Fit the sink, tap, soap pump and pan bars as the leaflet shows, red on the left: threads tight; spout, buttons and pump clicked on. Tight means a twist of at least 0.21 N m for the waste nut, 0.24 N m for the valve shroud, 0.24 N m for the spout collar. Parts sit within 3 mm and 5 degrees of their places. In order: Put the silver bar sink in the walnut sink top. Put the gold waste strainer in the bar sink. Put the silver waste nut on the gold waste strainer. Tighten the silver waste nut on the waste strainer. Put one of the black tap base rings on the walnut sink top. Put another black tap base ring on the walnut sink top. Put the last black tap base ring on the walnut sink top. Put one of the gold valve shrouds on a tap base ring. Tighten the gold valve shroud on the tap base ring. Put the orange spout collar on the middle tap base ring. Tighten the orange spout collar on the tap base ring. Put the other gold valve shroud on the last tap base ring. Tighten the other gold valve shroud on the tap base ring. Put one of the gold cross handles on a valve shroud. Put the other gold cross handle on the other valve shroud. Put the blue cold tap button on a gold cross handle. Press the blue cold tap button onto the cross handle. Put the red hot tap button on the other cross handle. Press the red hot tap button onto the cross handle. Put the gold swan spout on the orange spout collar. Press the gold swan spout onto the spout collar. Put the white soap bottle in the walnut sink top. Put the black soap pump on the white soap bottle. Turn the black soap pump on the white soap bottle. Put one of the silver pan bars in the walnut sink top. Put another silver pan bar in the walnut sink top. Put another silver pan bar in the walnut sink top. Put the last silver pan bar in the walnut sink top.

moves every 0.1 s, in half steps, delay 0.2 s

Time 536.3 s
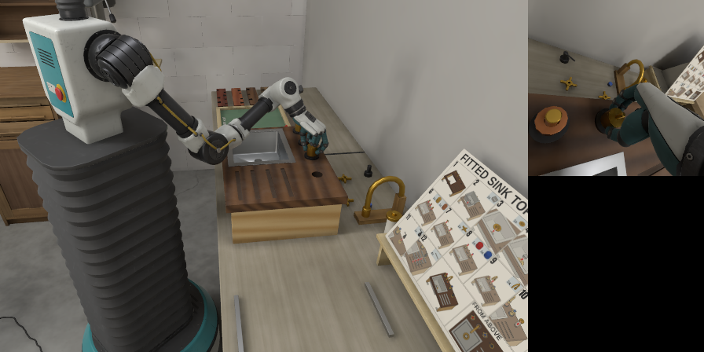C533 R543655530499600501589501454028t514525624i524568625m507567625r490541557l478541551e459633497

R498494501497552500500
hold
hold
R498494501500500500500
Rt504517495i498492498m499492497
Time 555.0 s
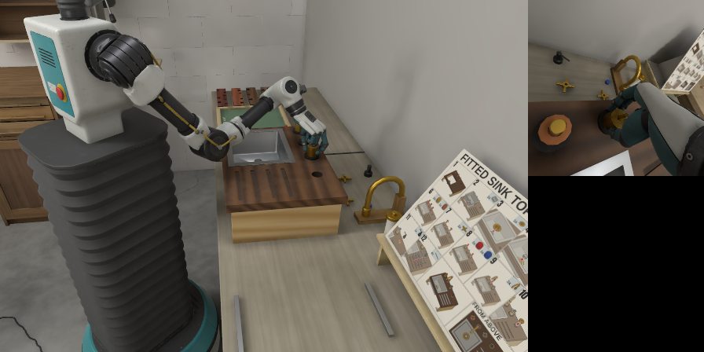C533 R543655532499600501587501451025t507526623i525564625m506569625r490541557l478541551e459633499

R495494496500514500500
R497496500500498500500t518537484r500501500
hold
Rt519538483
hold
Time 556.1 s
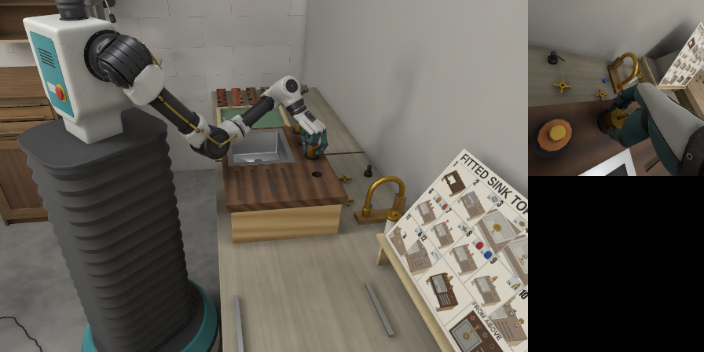C533 R543655531500600501585501447028t508525624i526565625m506570625r490543556l478542551e460632500

R498452501500498500500t505494500i499507500m500506500r500499502l500498504
R508434497499490498500t506497500i499504500m500502500r500498506l500499503
R526412485498472497500t505501500i499501500m500498500r500499504l501498505
R547406469495452496500i499500500l501500503
R564420459492436496500r500500502l500500503
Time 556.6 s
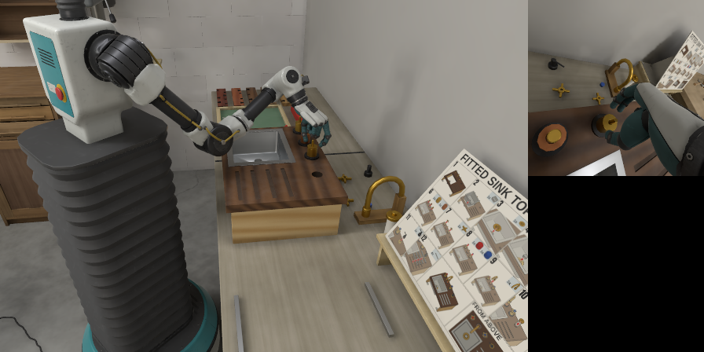C533 R545645531500600501587500451041t513518624i525573625m506576625r490541560l478540554e462630501

R574440452492428496500l500500502
R575450450492424493500r500500502
R573452450492424493500r500500502l501500501
R569456452492426493500r500500502l501500501
R565458456494432495500
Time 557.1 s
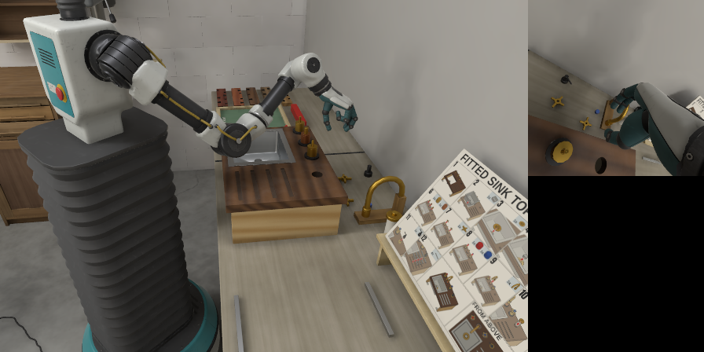C533 R562629520505600495600495505038t515520624i524573625m506573625r490541563l478540558e476624485

R550466467496448495500r500499501l500499501
R532476479498464497500r500499501
R514488489
hold
hold
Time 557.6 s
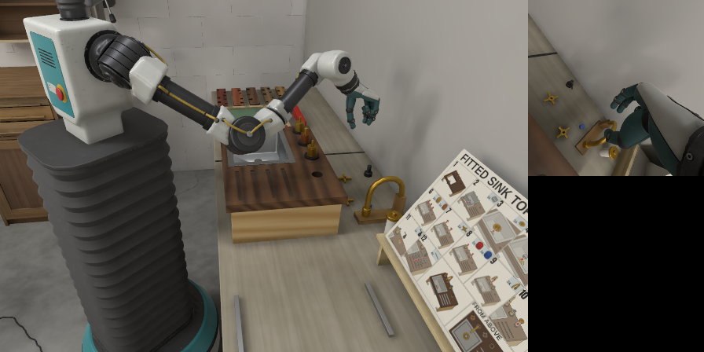C533 R576622512511599494587494549038t515520624i524573625m506573625r490540566l479539560e487612469

hold
hold
B499498503
B496495510
B493490519
B489485528
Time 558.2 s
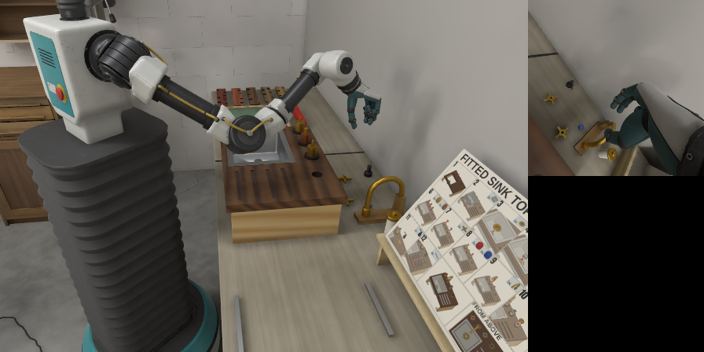C533 R576622512511599494586493550038t515520624i524573625m506573625r490540566l478539560e487612469

B486481536
B483477544
B482473550
B480470555
B478467559
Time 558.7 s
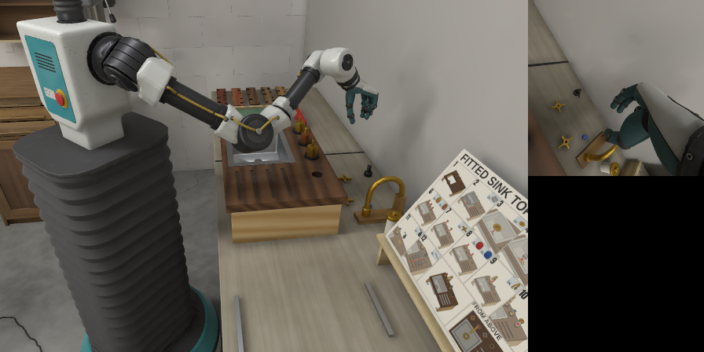C533 R576622523512599495580493559038t515520624i524573625m506573625r490540566l478539560e493611470

B477465564
B476464566
B476465566
B477465565
B478466563
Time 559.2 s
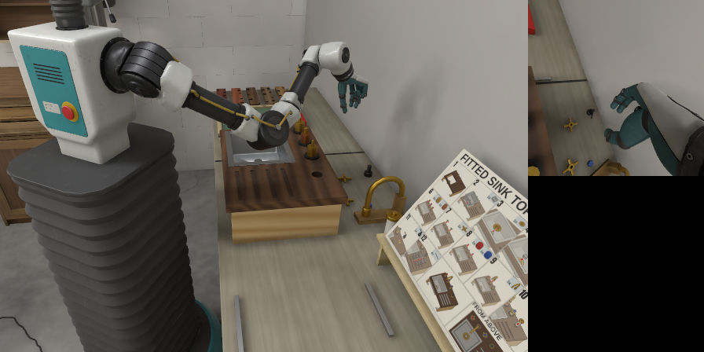C533 R572622546512599498565494576038t515520624i524573625m506573625r490540566l478539560e503612476

B478467560
B479470556
B481473550
B484476544
B487481536
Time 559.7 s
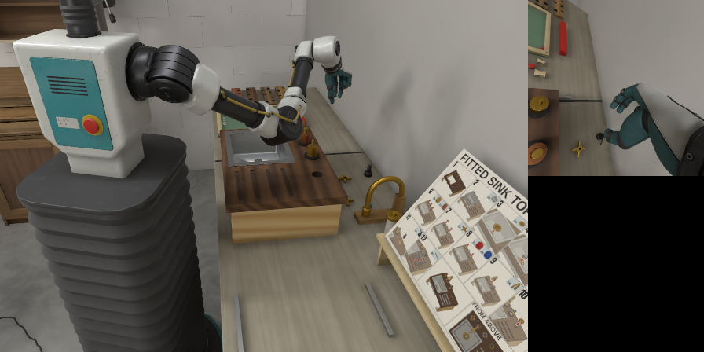C533 R563622568512599501546494589038t515520624i524573625m506573625r490540566l478539560e512612484

B490486528
B492490519
B496494510
hold
R497496500
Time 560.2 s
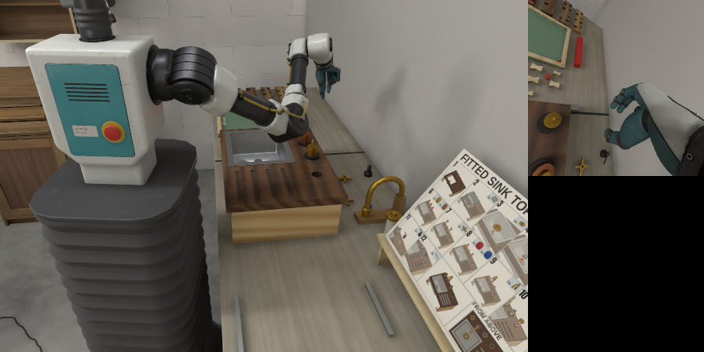C533 R557622578512599502535493593038t515520624i524573625m506573625r490540566l478539560e516612489

hold
hold
hold
hold
hold
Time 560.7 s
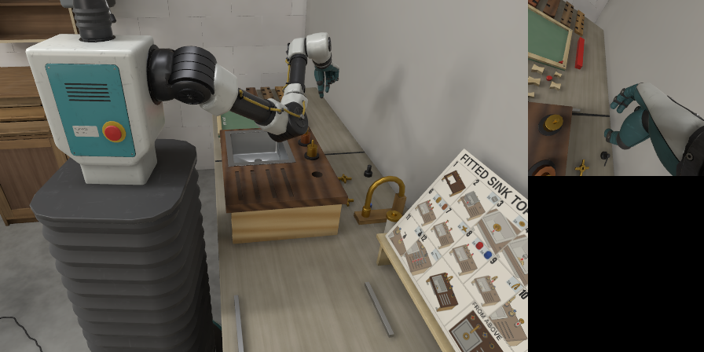C533 R556622579512599502534494594038t515520624i524573625m506573625r490540566l478539560e516612489

hold
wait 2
R498504497e503506498
R498516497e503518498
R498534497e503534498
R499546498e503544498
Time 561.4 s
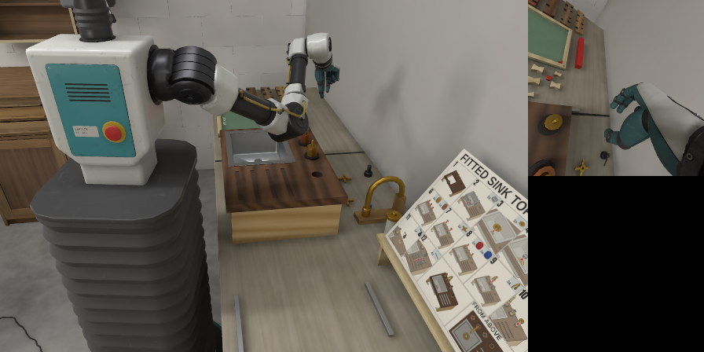C533 R556622579512599503534493594038t515520624i524573625m506573625r490540566l478539560e516612489

R499554498e503550498
R499548498e504548499
R496540498e504546499
R496536498e506544501
R498540497e506546498
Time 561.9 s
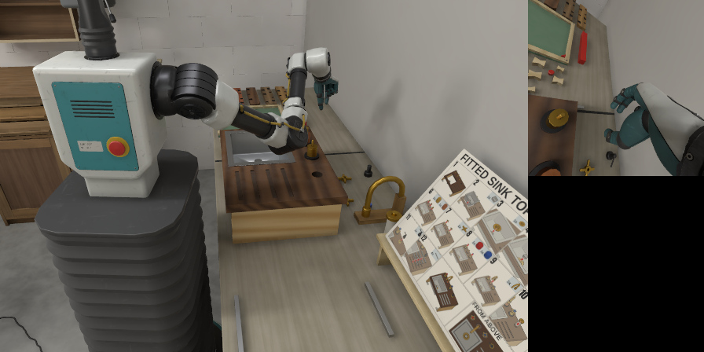C533 R556634579512599502534494594038t515520624i524573625m506573625r490540566l478539560e516623488

R498542497e507546500
R498542497e507546500
R497542500e507546500
R499540498e507544500
R498536497e509542498
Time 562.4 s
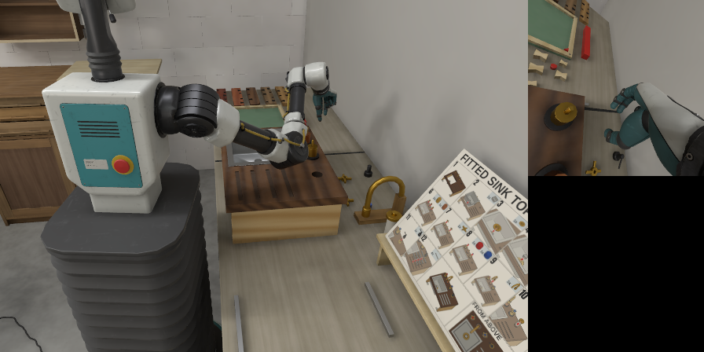C533 R556646579512599502534494594038t515520624i524573625m506573625r490540566l478539560e518635488

R498526497e510538500
Re510526503
hold
hold
R498494497
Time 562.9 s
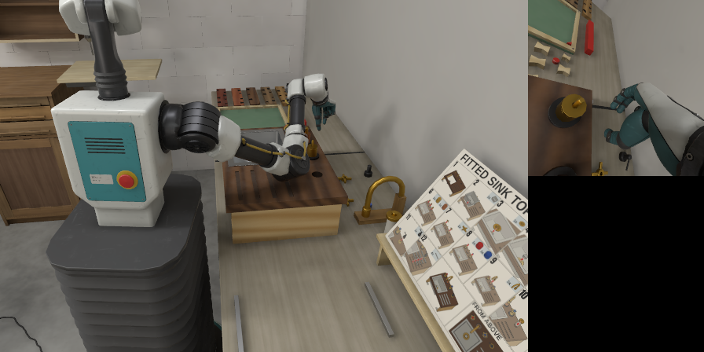C533 R556654579512599502534494594038t515520624i524573625m506573625r490540566l478539560e519645488

hold
hold
R508512487499488498500t500499500i500501500m500501500
R516526475499474496500
R530542457498456494500
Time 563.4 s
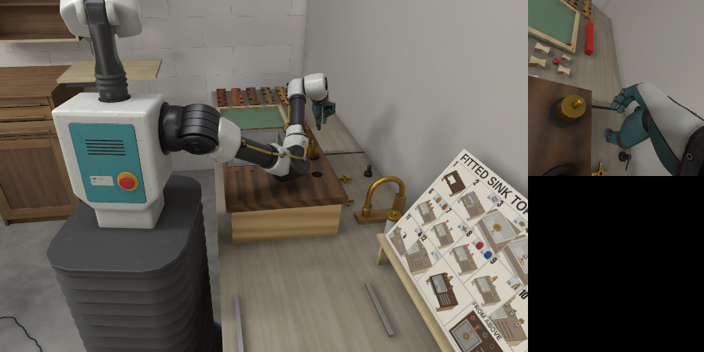C533 R556653579512599503534493594038t515520624i524573625m506573625r490540566l478539560e520645488

R536552445498444494500
R545558436498436494500
R546562435497432492500
R546560438498432491500
R544560439500434493500
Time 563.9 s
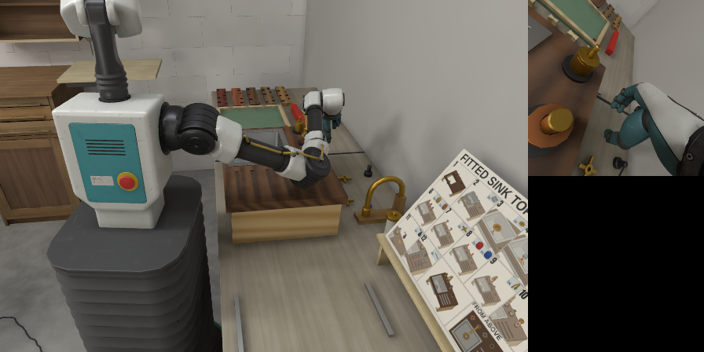C533 R564665569515599506497495600040t514519624i524574625m506574625r490540566l478539560e533637469

R544556442500438493500
R539554443498440494500
R529544455498452494500
R519530468499464496500
R508514481499480496500
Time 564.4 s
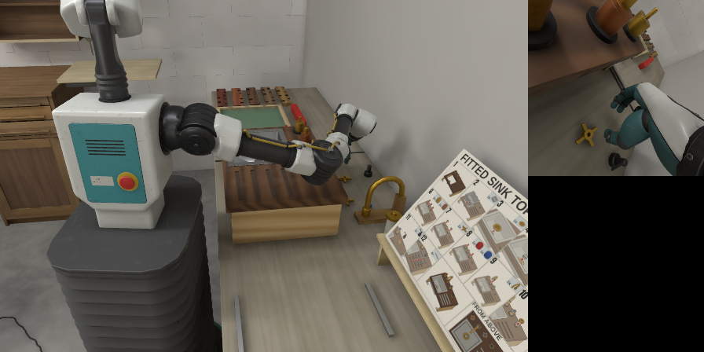C533 R576680555517598513445498584040t514519624i524574625m506574625r490540566l478539560e537630465

hold
hold
hold
hold
hold
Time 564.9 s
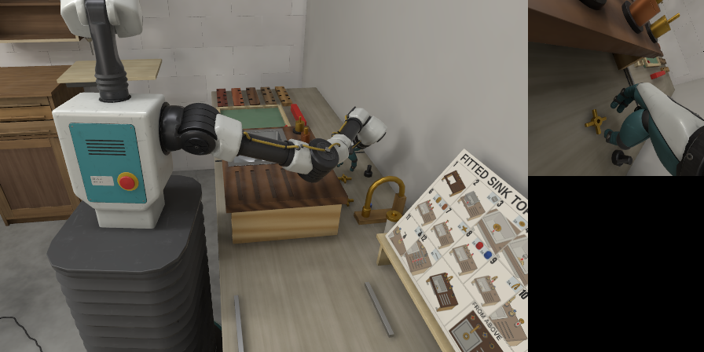C533 R579684551517597515432500574040t514519624i524574625m506574625r490540566l478539560e536631469

hold
R495496496
hold
R495494496
R496494498500500500500
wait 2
R498518497
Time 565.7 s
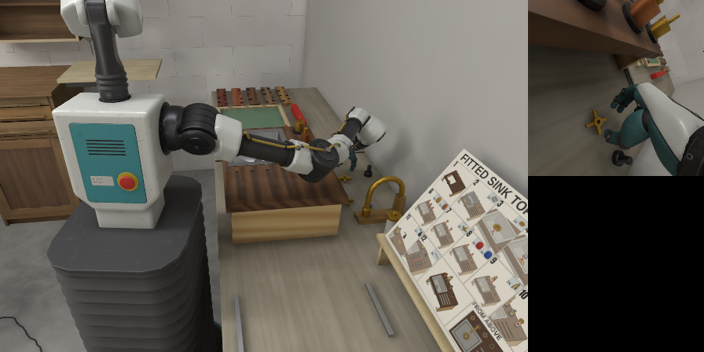C533 R579684551517597515432500574040t514519624i524574625m506574625r490540566l478539560e536631469

R498540497
R495550496
R496542498
R496532498
R496524498
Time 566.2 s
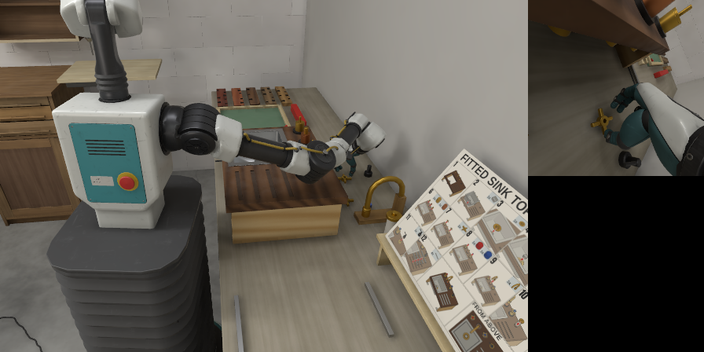C533 R579691551516597515432500574040t514519624i524574625m506574625r490540566l478539560e534634471

R495512496
hold
hold
hold
Rt501504501i500496501m500495500
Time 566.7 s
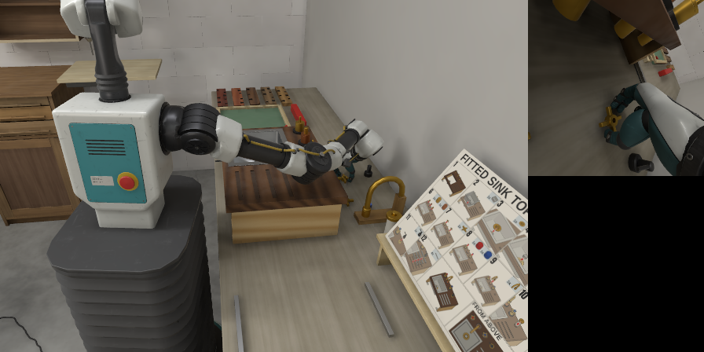C533 R579696551516597515432500574040t514519624i524574625m506574625r490540566l478539560e532636474

hold
Rt500505500i500495500m500495500
Rt500505500i500493500m500495500
Rt500505500i500493500m500495500
Rt500504500i500493500m500495500
Rt500502500i500492499m500495500
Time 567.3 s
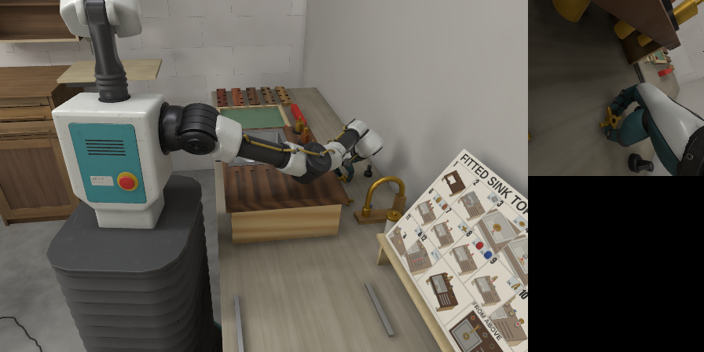C533 R578696551516597515432500574030t515524624i524570626m506568625r490540566l478539560e532636474

Rt500504499i500496499m500498499
Rt501512497i499495498m500496498r500500498l500501498
Rt502519495i499493498m500494497r500500497l501500497
Rt502519495i499491498m500493497r500500497l501501497
Rm499492497r500500497l501501497
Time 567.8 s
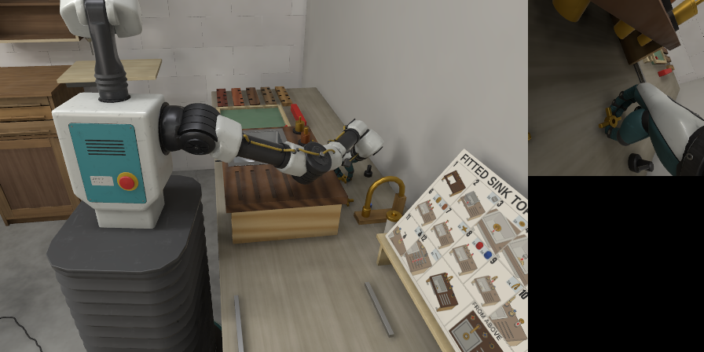C533 R578696551516597515432500574023t515526625i524565626m506564625r490540565l478539559e532636474

Ri499490497m499491497r500500497
Rr500500497l500500498
Ri499491497r500500497l500500498
hold
R498490497r500501498l500501498
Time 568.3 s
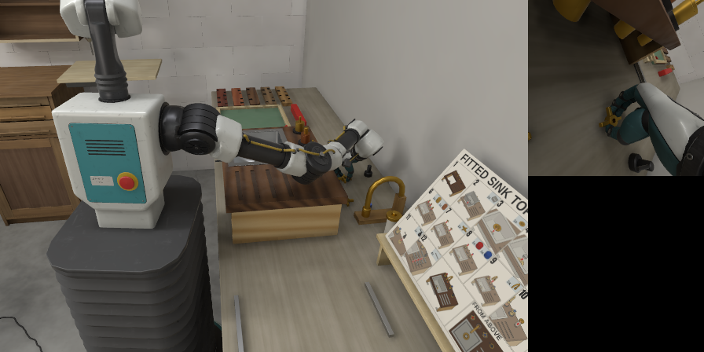C533 R578696551516597515432500574021t515528624i524564626m507564625r490540560l479540555e532636474

R498478497
R496456498t501515496i499493498m499493497r500501498l500501498
R496434498t501513497i500494499m499494498r500501498
R498408497l500501499
R498386497t501514496i499493498m499493497r499502499
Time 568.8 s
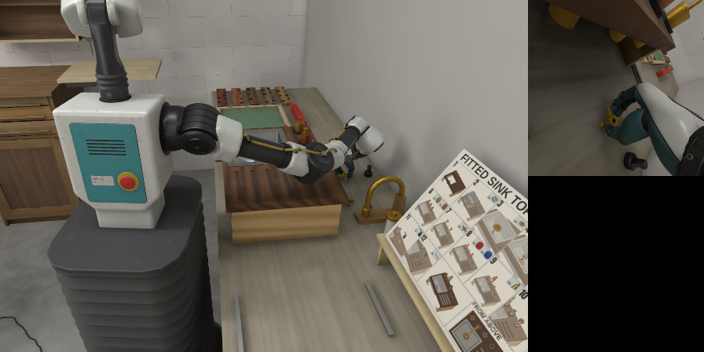C533 R579693551516597515432500574022t515528624i523564626m507564625r490541557l478541552e533635472

R493370498t501516495i499492497
R488366501t502518494i499491497m499491496
R477368510501498502500
R461378522501494502500
R438396537500492500500t501517495
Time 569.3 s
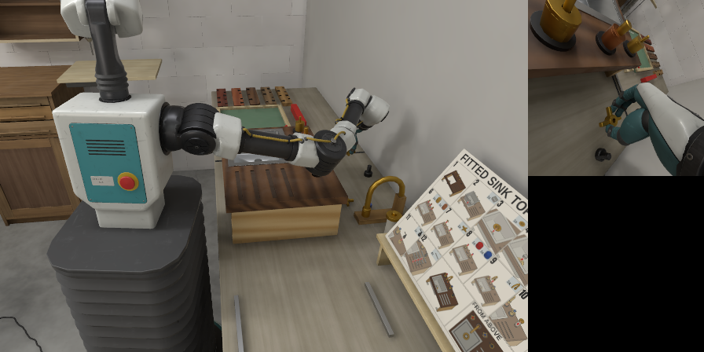C533 R578663552517597515432500574022t515528624i523565625m506564625r490543556l478542551e540623466

R417418553498490501500
R404440562498490501500
R396456568500488500500
R395468570500488500500
R396472568500488500500
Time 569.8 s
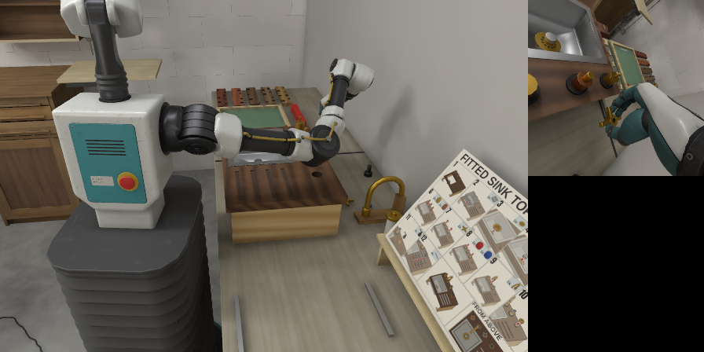C533 R560643563515598516427500568022t515528624i523565625m506564625r490543556l478542551e537623476

R404474562501488502500
R422480549500490500500
R446494531500494500500
R469514516
R486520505
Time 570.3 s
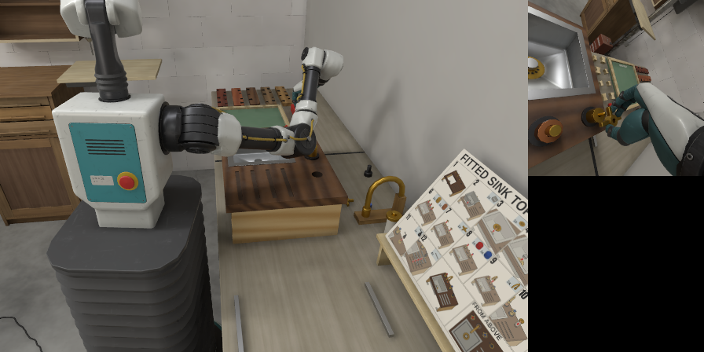C533 R538638579513598517421500561021t515528624i523565625m506564625r490543556l478542551e524630496

R494514499
R496502498500498500500
hold
hold
hold
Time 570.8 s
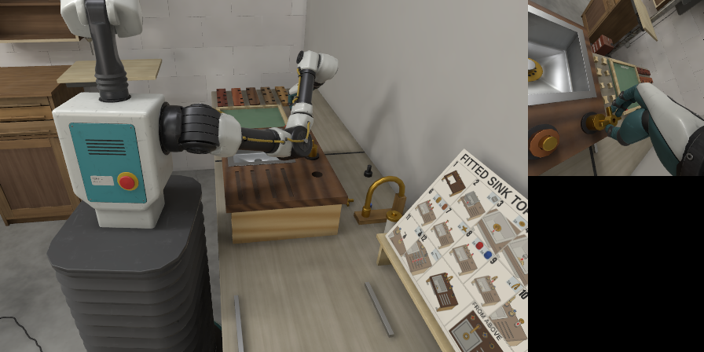C533 R535641580513598517420500560022t515528624i523565625m506564625r490543556l478542551e521633497

R497500500501500502500
R497504500
R497508500501500502500
R499508498
R499506498
R498508497
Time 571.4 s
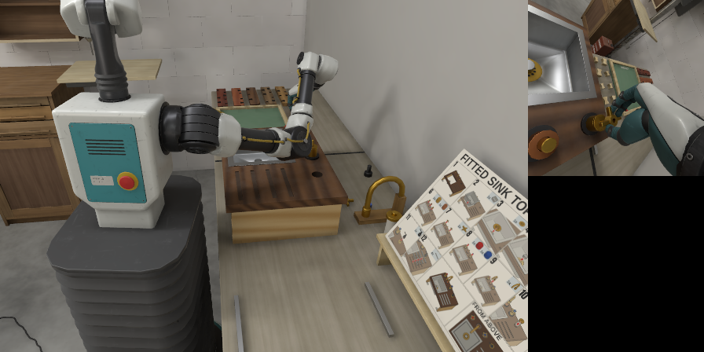C533 R535642581512598518420499560022t515528624i523565625m506564625r490543556l478542551e521633497

R496508498
R496508498500500500500
R499506498
R499508498
R497508500
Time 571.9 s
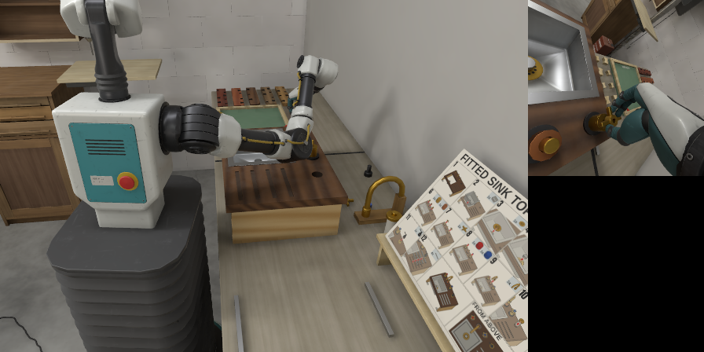C533 R535645581511598518420499560021t515528624i523565625m506564625r490543556l478542551e521634496

R496508498
hold
Ri500492498
hold
hold
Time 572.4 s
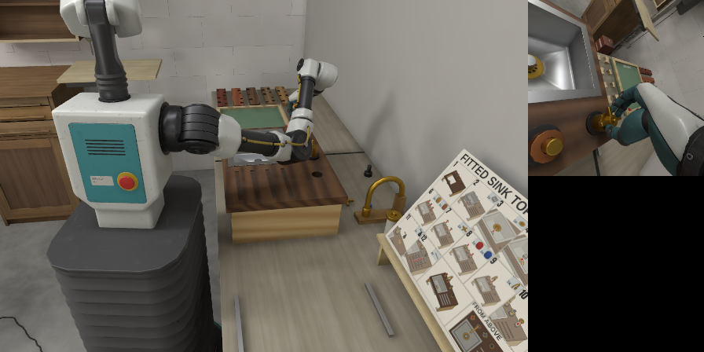C533 R535648581511598518420498560022t515528624i523564625m506564625r490543556l478542551e521635495

Rt500509498i500496499m500495498
R499492498t501500500i499500500m500499500
R499486498t500498500i500502500m500502500
R498478497t500496500i500504500m500505500
R499464496t499495500i500506500m500507500r500499502l500499501
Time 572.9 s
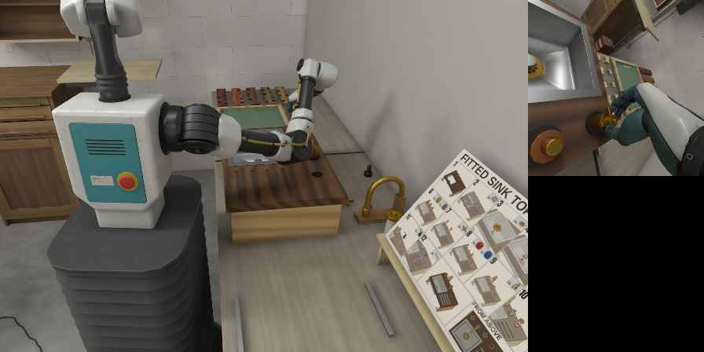C533 R535648581511598518420498560023t515526624i524565626m507564625r490543556l478542551e521635495

R506450495501502502500t499497500r501497503l501498505
R537440489507512510500r500498506l500499503
R573440480512524516500r500499504l501499505
R608458471515534524500t500501500l501499504
R623480467519538528500r500500502
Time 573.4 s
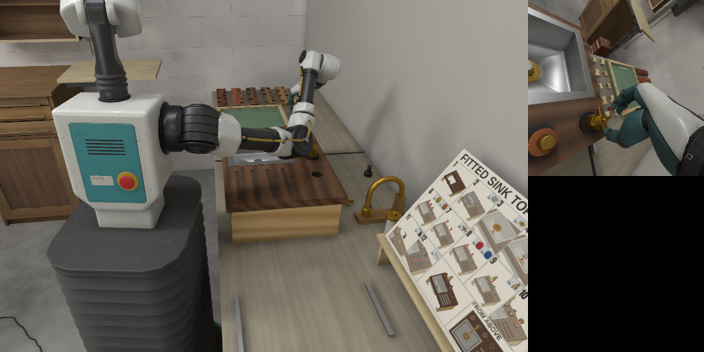C533 R537639580510598519422496562035t515522624i524572626m507571625r490540559l478540554e523631497

R629496465522540529500r500500502l500499502
R626502465521540527500r500500502
R598524461511528522500r500500502l500500501
R566554455501514514500r500500502
R527582442489498506500r500500502
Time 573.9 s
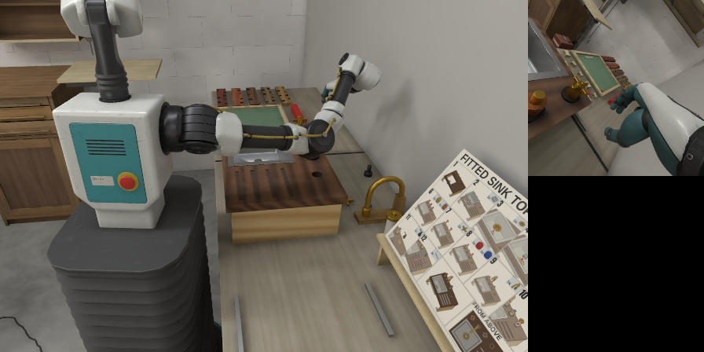C533 R567635574496594533448470580034t515523624i524572626m507571625r490540564l478539559e535621483

R502596430479486498500
R490596417475476497500
R488592408473474498500
R489586403472474499500
R491582399472474499500
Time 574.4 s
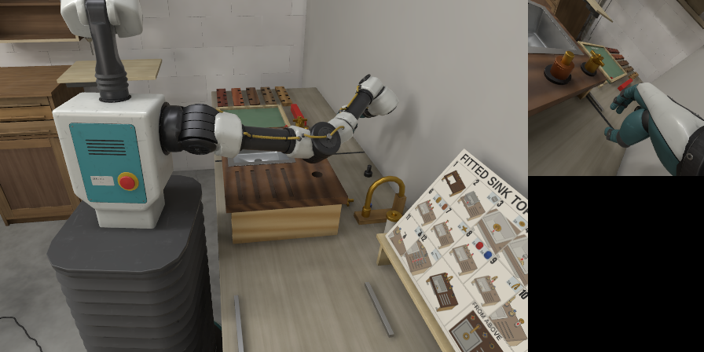C533 R575654559490597523448475582034t515523624i524572626m507571625r490540566l478539559e537621476

R490574394473474501500
R491568389474474502500
R492556390475474504500
R492546396476476505500
R492532416481480504500
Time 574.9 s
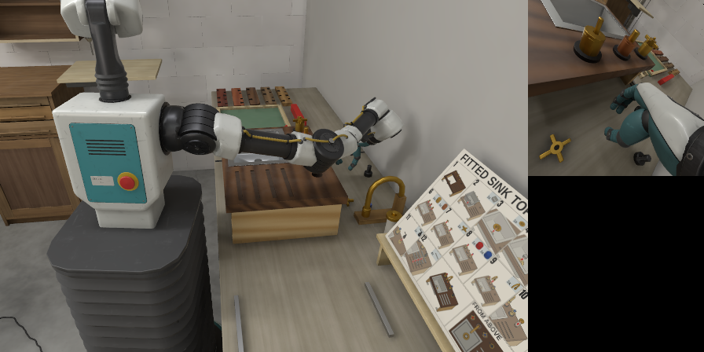C533 R574675534488599498431493572034t515523624i524572626m507571625r490540566l478539559e539624469

R491520439487486502500
R492506466
R494498485496498501500
hold
hold
